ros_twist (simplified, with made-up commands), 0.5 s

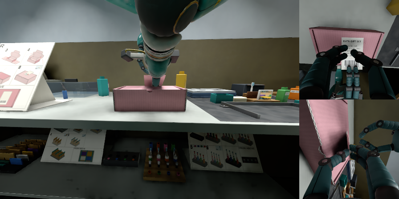R 538 -19 121, 94 0 -34, 34 0 94, 0, tips 0 -6 144, 12 6 146, -12 7 146. L 620 -2 146, -3 -5 -100, 1 -100 5, 6, tips 0 12 145, 12 -11 147, -12 -11 147. Base. Head 0 12. Camera 182 0 111, 98 0 -20, 0 -100 0

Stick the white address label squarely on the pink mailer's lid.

right_twist: {linear: {x: -0.007, y: 0.000, z: -0.022}, angular: {x: 0.00, y: 0.10, z: 0.00}}
right_gripper: {position: 0.000}
right_thumb: {thumb_x: 0.000, thumb_y: 0.000, thumb_z: 0.000}
right_index: {index_x: 0.000, index_y: 0.000, index_z: 0.000}
right_middle: {middle_x: 0.000, middle_y: 0.000, middle_z: 0.000}
left_twist: {linear: {x: -0.004, y: -0.024, z: -0.031}, angular: {x: 0.09, y: 0.03, z: 0.00}}
left_gripper: {position: 0.007}
left_thumb: {thumb_x: 0.000, thumb_y: 0.000, thumb_z: 0.000}
left_index: {index_x: 0.000, index_y: 0.000, index_z: 0.000}
left_middle: {middle_x: 0.000, middle_y: 0.000, middle_z: 0.000}
cmd_vel: {linear: {x: 0.000, y: 0.000}, angular: {z: 0.000}}
head: {pan: 0.00, tilt: 0.00}
